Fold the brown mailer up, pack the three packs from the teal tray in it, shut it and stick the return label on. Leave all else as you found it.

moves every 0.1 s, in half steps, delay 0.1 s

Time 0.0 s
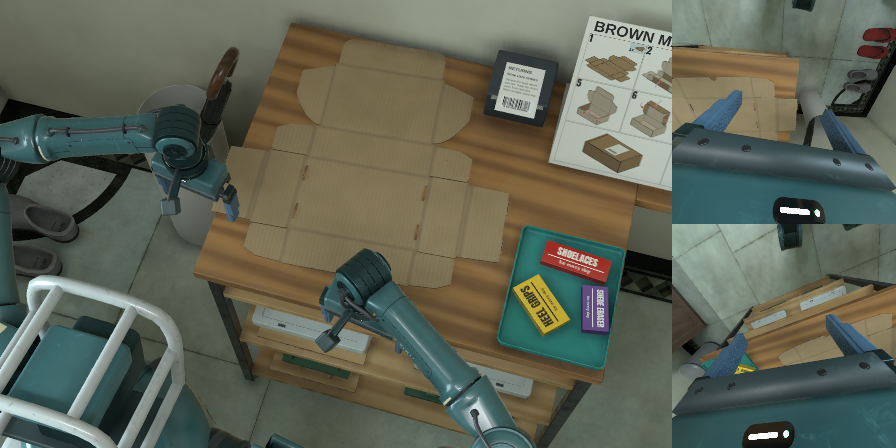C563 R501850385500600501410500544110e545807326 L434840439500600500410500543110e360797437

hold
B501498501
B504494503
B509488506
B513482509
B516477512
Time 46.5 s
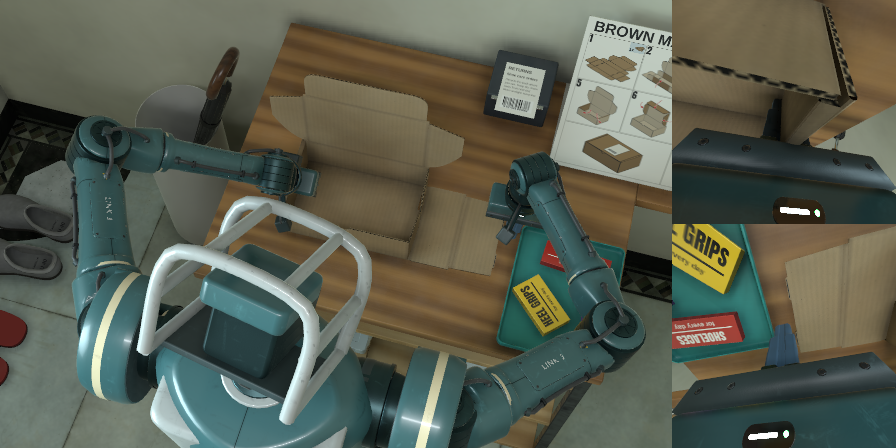C563 R569890447497600501403497525000e589829375 L469897480512589544403500526009e399810446

R500500500
hold
hold
R499500498
R499498498
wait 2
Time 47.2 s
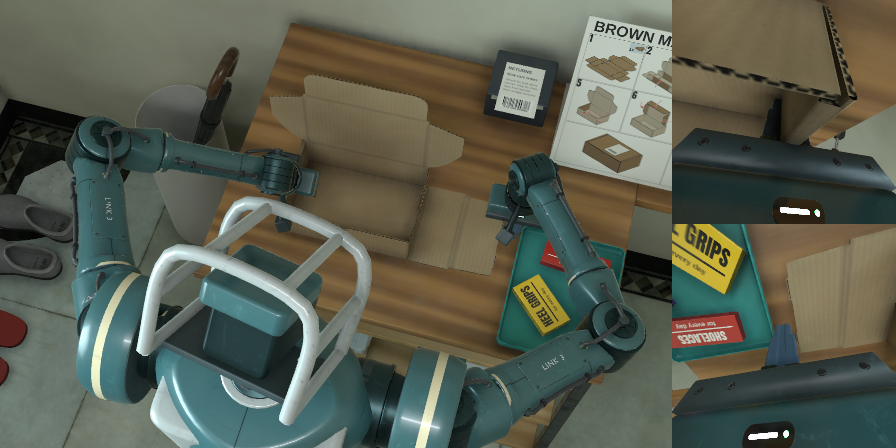C563 R569889447497600501403497525000e589829374 L469897480512589544403500526009e399810446

hold
R498524496498502496500
R496544496499506494500
R494548496
R496536500499502498500
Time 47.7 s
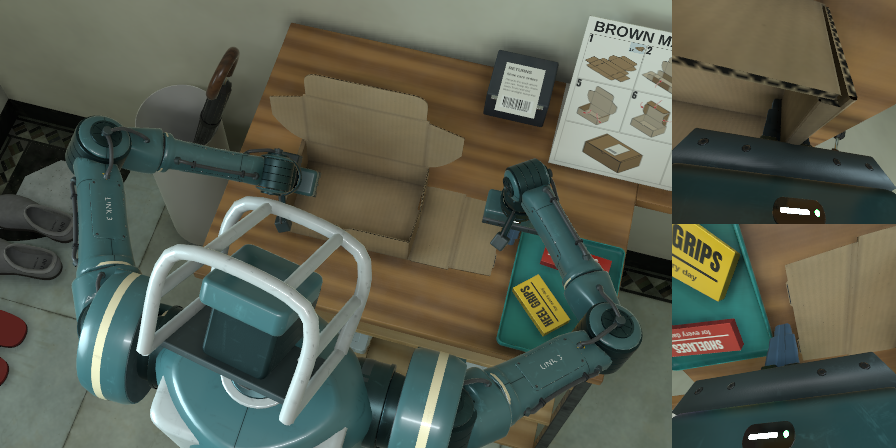C563 R568895446500600500404500527000e588831375 L469897480512589544403500526009e399810446

R494520501
R488508504e497496508
R485506505
R479506506
hold
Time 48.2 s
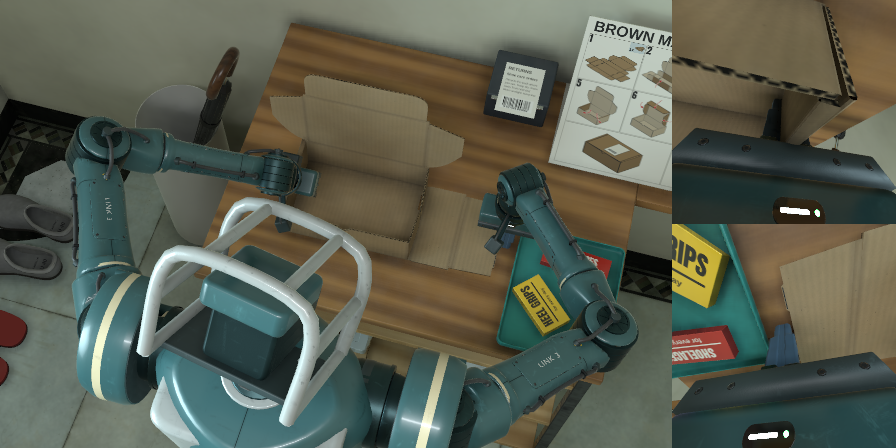C563 R567898446501600500404501529000e587831376 L469897480512589544403500526009e399810446

hold
hold
R488506504
R484504504
R484494504504498512500
R484484504506498521500
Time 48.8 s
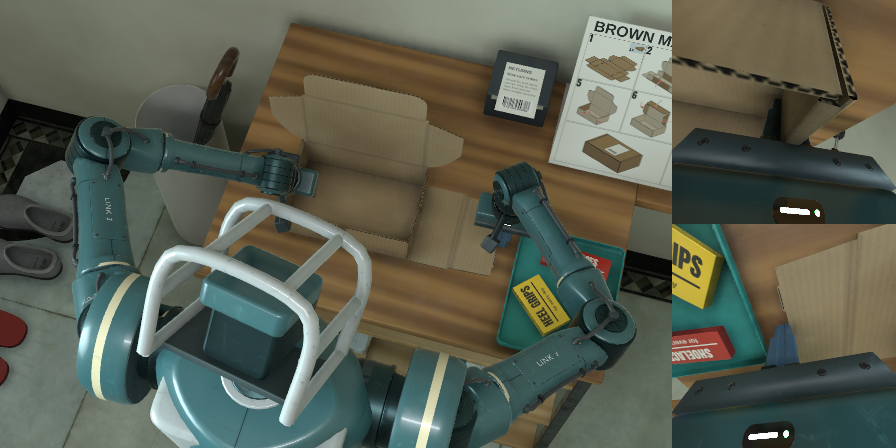C563 R566898447501600500404501529000e587832377 L468897481511589544403499526009e399810446

R485472505510498533500
R479468506511498541500
R472466507513500549500
R464468509515500553500
R456474511515498553500
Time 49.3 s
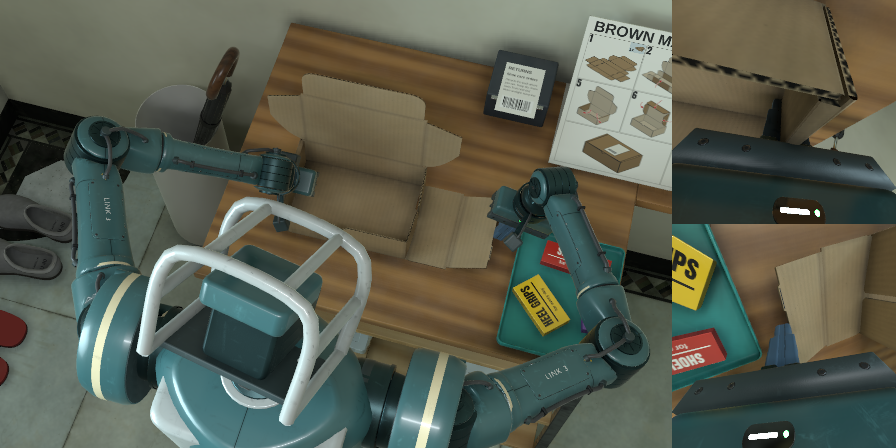C563 R563890448468594510410466527000e591832370 L468897481511589544403499526009e398810446

R449480514512498547510
R443474515508500530500
R452458515503500510523
R452452515499500494500
R445458516496500487520
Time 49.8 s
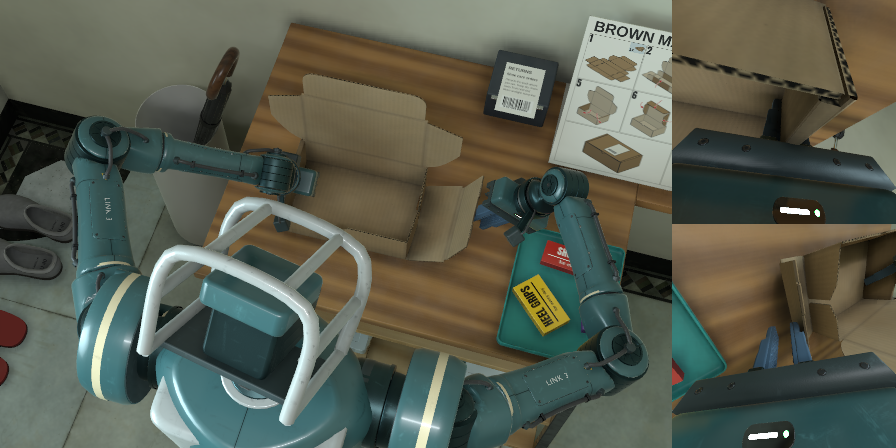C563 R551881451445582516421443523023e591835368 L468897481511589544403499526009e398810446

R441472516496500487500e487482538
R439486517497498490519e484488539
R439500517497498490500
R441514516497500490513
R445522516497500490500
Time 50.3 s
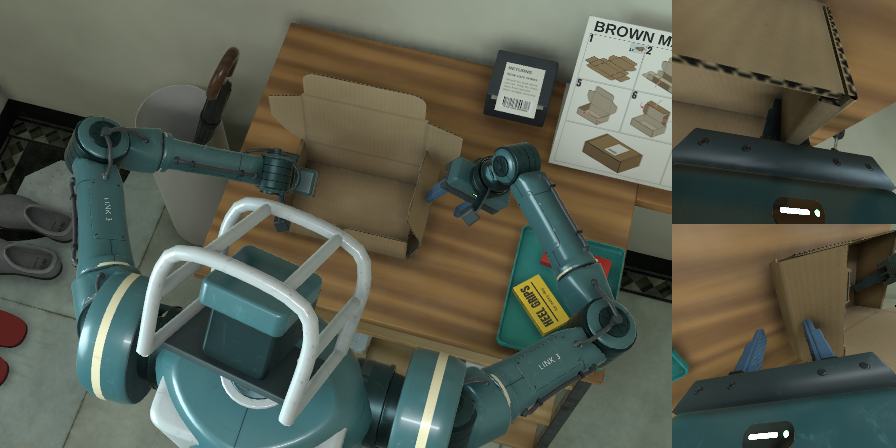C563 R535876455454588514416452524056e587832377 L468897481511589544403499526009e398810446

R452526515497500490496
R453522517504502489500
R452516520513502485489
R468520520516504470500
R487522520517508454492
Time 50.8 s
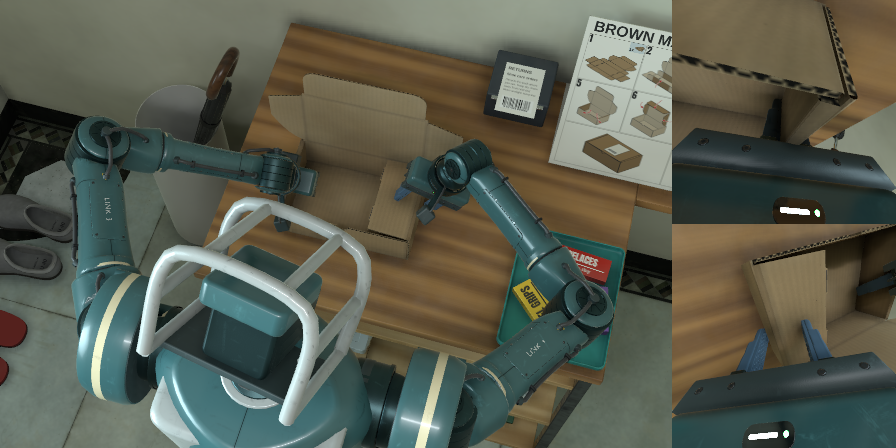C563 R523881460465592518411462524047e580833385 L468897481511589544403499526009e398810446

R501528520519508448500
R503536519520506450495
R505540520519506457500
R505540520519506466492
R506538517518504478500e482512509
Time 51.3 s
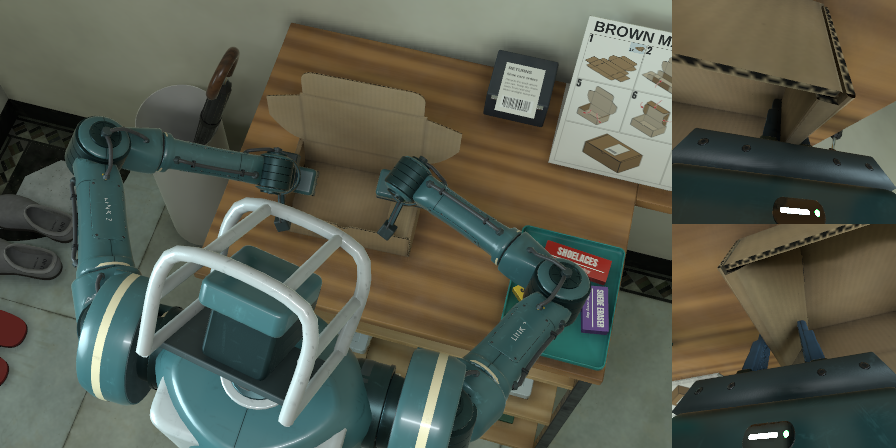C563 R524888465510593535404500528034e573832393 L468897481510589544403499524009e399810446

R504536512517500489490e493514499
R505528506511498499500e505512491
R509526500504500504490e511510486
R514522497502502504490
R516518496500502500490
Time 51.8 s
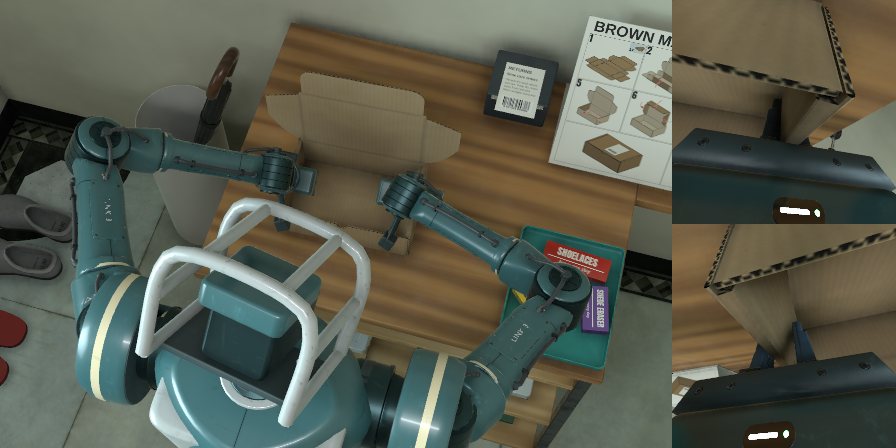C563 R526890466512588546404499526023e573833392 L468897481510589544403499524009e399810446

R516514496496504497490
R514512497496504496490
R513510498497502495490
R511510499497502495490
R509510500497502495491
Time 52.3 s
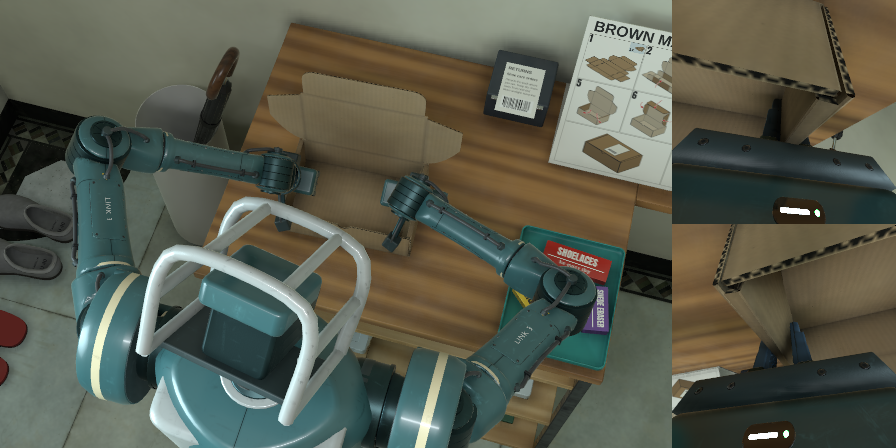C563 R527890466511588546404498527017e575833390 L468897481510589544403499524009e399810446

R507512501497502495492
R506512499497502495492
R504512500497502495493
R503512501496502496494
R501508502496502497495
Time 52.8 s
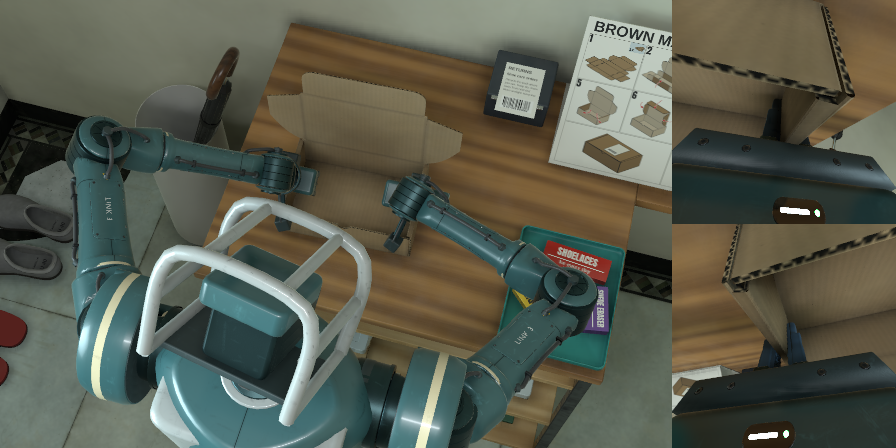C563 R528890466512588546404499527009e576833390 L468897481510589544403499524009e399810446

R501500502497504499495
R501492502
hold
hold
R499498503498502501500
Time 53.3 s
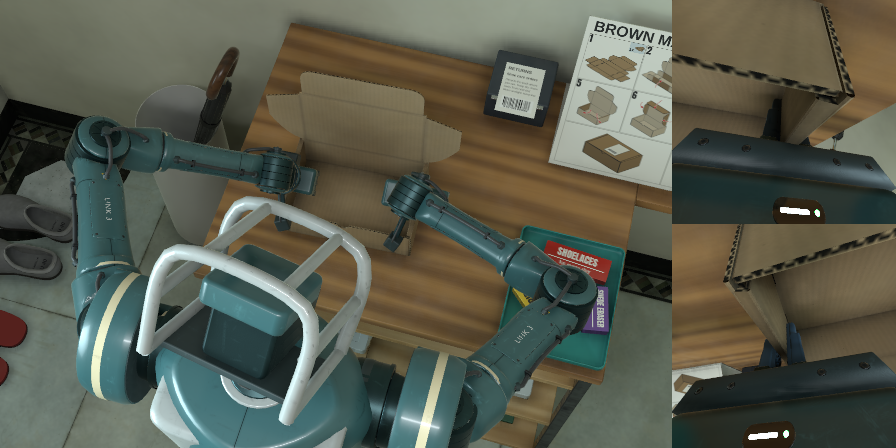C563 R528889466513588546404501527009e575832391 L468897481511589544403500524009e398810446

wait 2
R498516501498502501507
R498534501
R500542500
R500550500497504499500
R499558498
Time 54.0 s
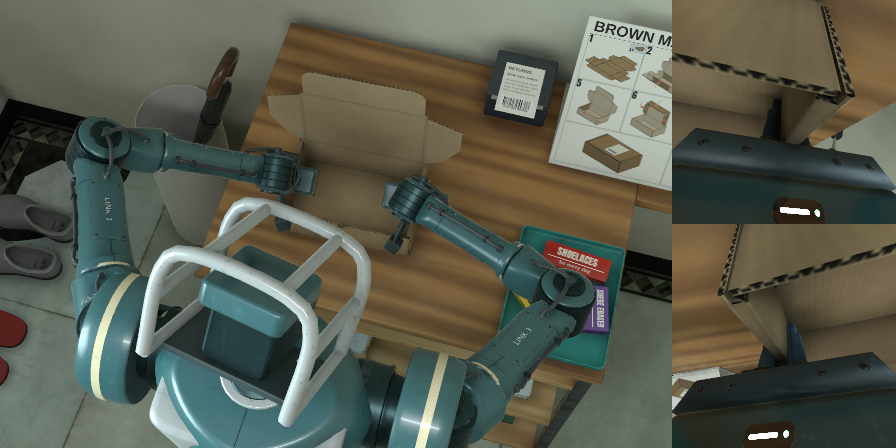C563 R528893466513588546404500526010e575834390 L468897481510589544403499524009e399810446

R498560496
R498552496
R499544498
R500524500e496504502
R500506500e500496504
